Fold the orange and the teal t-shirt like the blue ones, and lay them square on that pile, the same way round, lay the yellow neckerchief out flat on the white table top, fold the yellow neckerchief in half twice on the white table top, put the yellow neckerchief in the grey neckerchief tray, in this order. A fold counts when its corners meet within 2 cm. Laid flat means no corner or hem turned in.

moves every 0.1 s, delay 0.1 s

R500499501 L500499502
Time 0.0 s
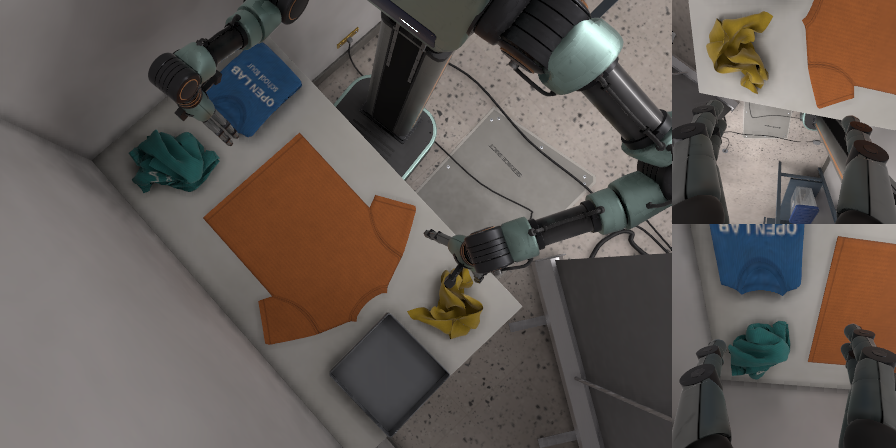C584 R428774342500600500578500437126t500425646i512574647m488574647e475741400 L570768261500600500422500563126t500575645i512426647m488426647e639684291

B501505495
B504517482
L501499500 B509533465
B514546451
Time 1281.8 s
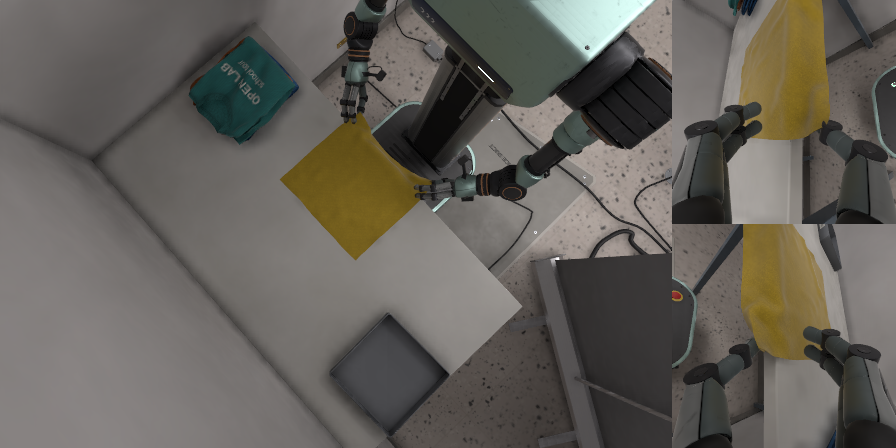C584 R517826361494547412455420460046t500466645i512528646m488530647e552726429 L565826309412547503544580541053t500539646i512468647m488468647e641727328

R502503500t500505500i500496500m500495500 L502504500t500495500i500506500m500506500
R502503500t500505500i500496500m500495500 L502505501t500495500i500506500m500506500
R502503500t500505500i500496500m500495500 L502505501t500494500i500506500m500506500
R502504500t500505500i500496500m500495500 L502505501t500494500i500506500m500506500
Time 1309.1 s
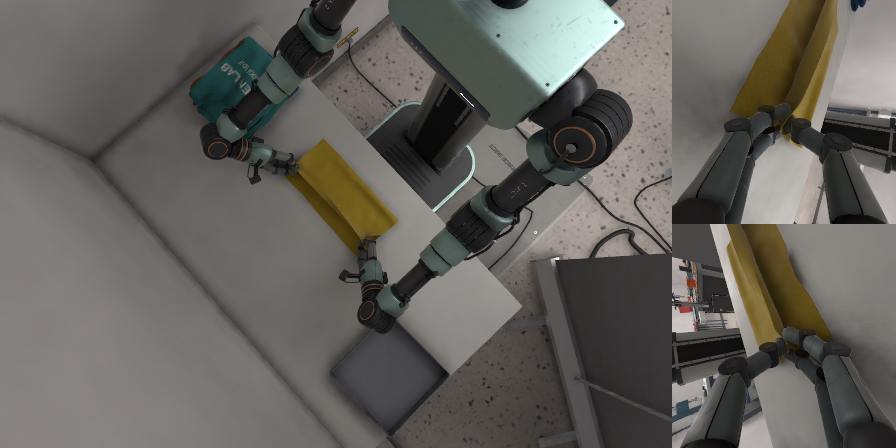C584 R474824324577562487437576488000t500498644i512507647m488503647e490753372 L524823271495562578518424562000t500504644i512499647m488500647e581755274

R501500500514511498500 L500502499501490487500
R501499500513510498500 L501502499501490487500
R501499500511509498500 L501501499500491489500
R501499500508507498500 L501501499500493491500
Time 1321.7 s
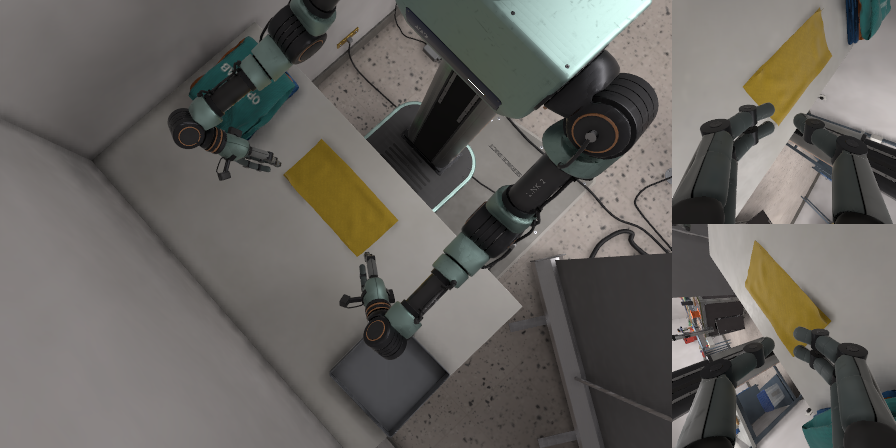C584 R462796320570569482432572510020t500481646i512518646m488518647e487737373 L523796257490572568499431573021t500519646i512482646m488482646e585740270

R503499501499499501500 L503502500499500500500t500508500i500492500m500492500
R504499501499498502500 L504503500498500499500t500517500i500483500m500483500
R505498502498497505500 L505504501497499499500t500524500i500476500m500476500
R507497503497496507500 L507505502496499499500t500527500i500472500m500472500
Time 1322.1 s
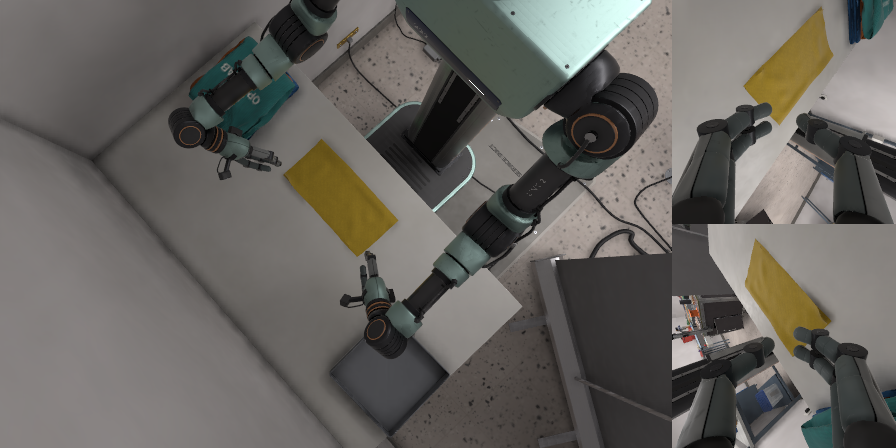C584 R462795320570570483431571508020t500481646i512518646m488518647e488738374 L523796257491573567498432574033t500526646i512476647m488476647e586741271

R510497504495494509500 L510507503494498499500t500528500i500471500m500471500
R511496504494492511500 L511507503493497498500t500527500i500475500m500475500
R512495505494492512500 L513509503492497498500t500523500i500475500m500475500
R512495505494492512500 L512509503492498498500t500515500
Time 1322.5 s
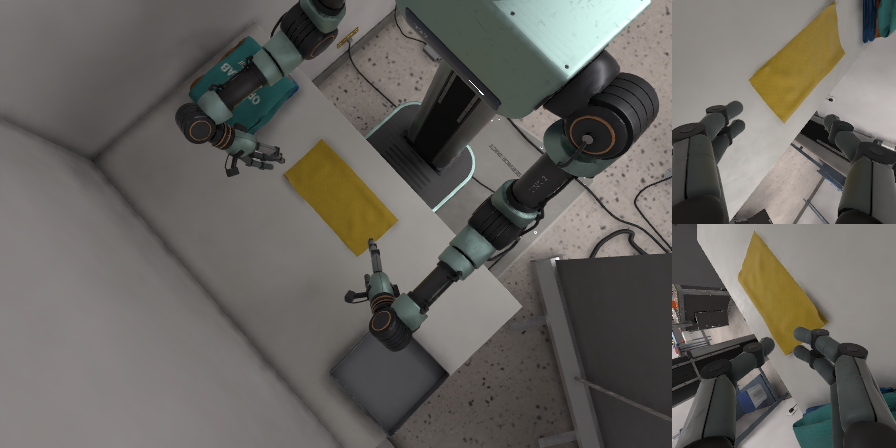C584 R465794322562577483422562498020t500481646i512518646m488518647e494742378 L526798258491579561495439579098t500558646i512443647m488443647e590743275

R512496505494492512500 L513510503492498498500i500490499m500490499
R511497505493491512500 L512509503492497498500t500506499
R511497505494492512500 L512509503492497498500t500503499
R512496505494492512500 L512508503492498498500
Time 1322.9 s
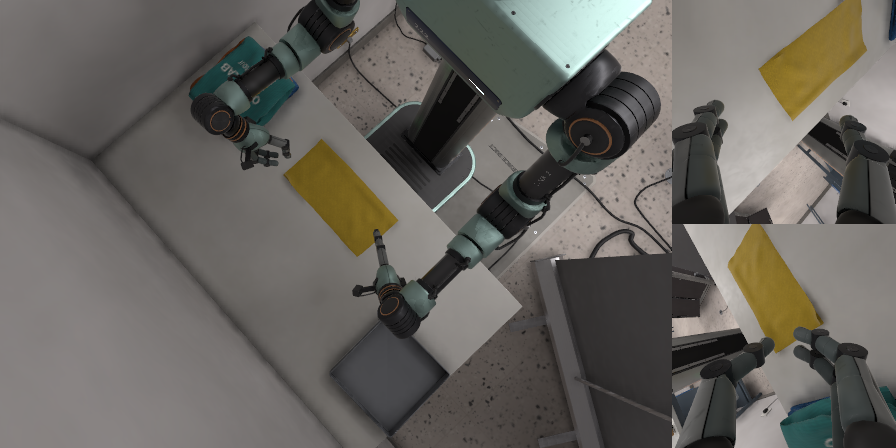C584 R469792324549585482413547484020t500481646i512518646m488518647e503746384 L531802259491586551490448585126t500574646i512427647m488427647e596747281

R512496505494492512500 L513509503492498498500
R512497505494492511500 L513509502492498498500
R512497505494492512500 L512509503492498498500
R511497505494492512500 L512509503492497498500
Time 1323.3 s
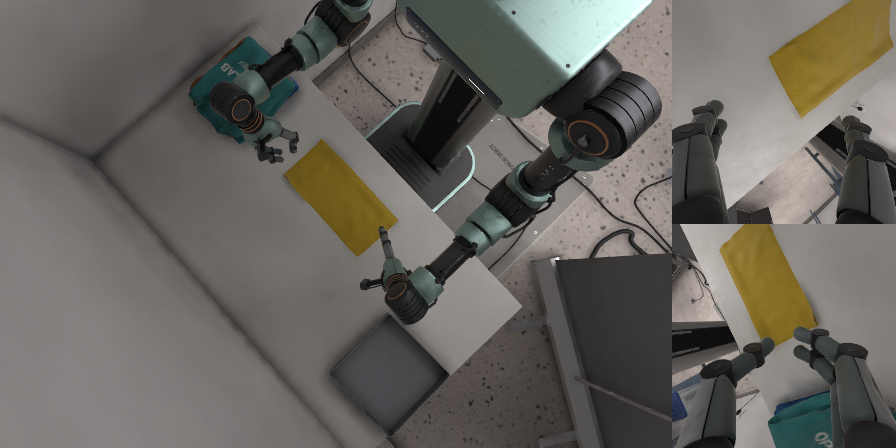C584 R472791326537591479409530470020t500481646i512518646m488518647e512749389 L535805260492591541486459590126t500575646i512426647m488426647e601749287

R511497505494492512500 L512509503492497498500
R512497504493492512500 L512509503492498498500
R512497504493492512500 L512510503492498498500
R512497504494492512500 L512509503492498498500
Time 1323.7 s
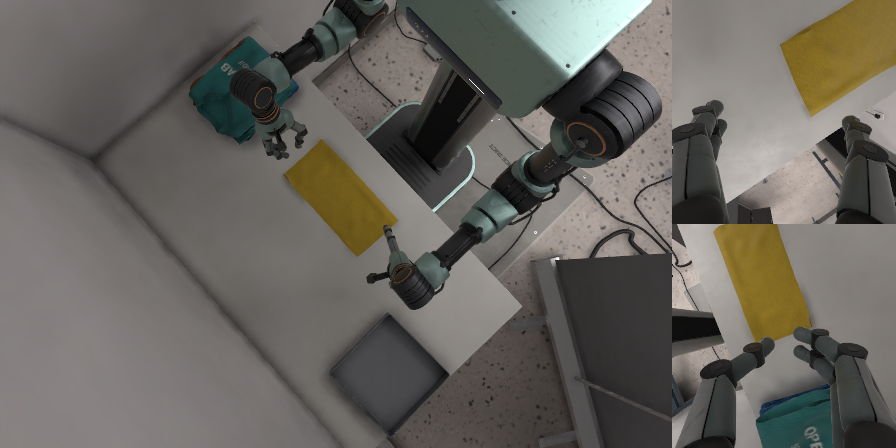C584 R476789329523594473410510458020t500481646i512518646m488518647e522750395 L540808261494595529481470593126t500575645i512426647m488426647e605750294

R512497504494491512500 L512510503492497498500
R512498504494492512500 L512509502492497498500
R512498504494492513500 L513510503491497497500
R513497504493492513500 L512509503491498498500
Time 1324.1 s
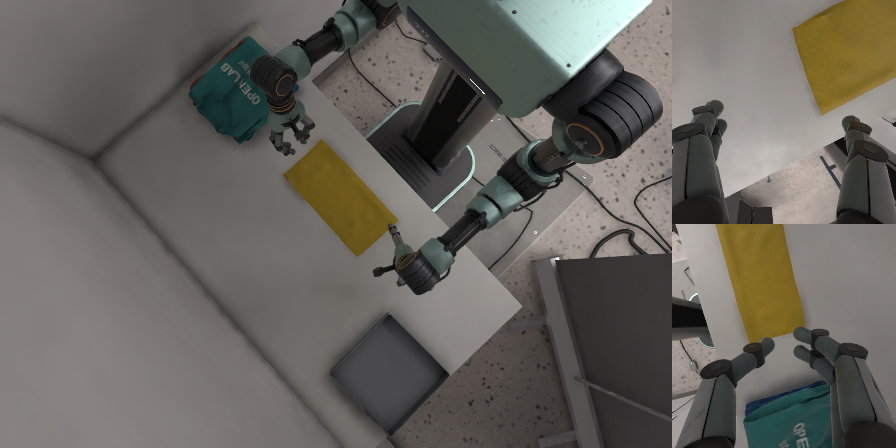C584 R479787331511594467415491448020t500481646i512518646m488518647e533750400 L544812262496598518477481595126t500575645i512426647m488426647e608750301

R513497503493492512500 L512509503492498498500
R512498503494492512500 L512509503492498498500
R511498502494493511500 L511509502493498498500
R509499501495495509500 L509507501494498499500
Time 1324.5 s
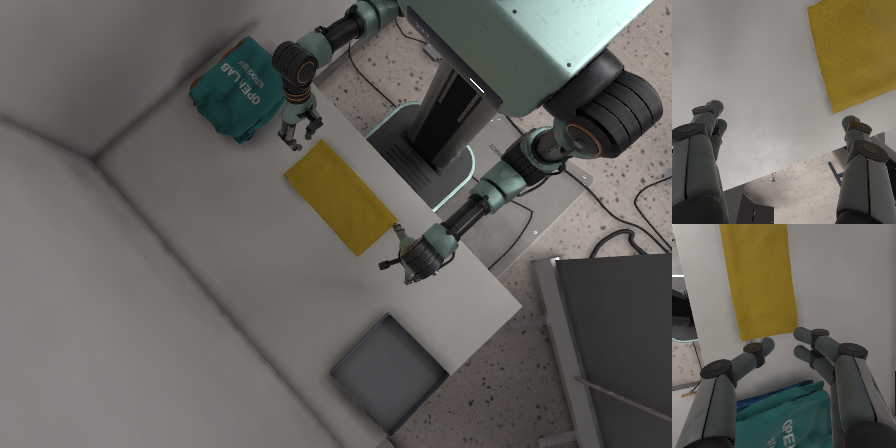C584 R483786333499591459424472441020t500481646i512518646m488518647e545747406 L549815263499600507473493596126t500575645i512426647m488426647e611750310

R507500500497497506500 L506505501496499499500
R505500499498498504500 L504504501
L502503500499500500500
R503501498
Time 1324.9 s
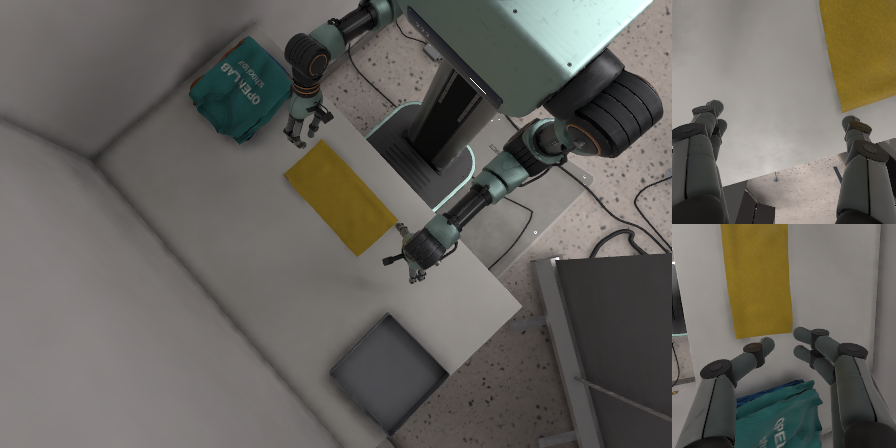C584 R485785334493589454431463438020t500481646i512518646m488518647e551745409 L551817264500600500471500596126t500575645i512426647m488426647e612750314

hold
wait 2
B500499500
B501493500
B503481500
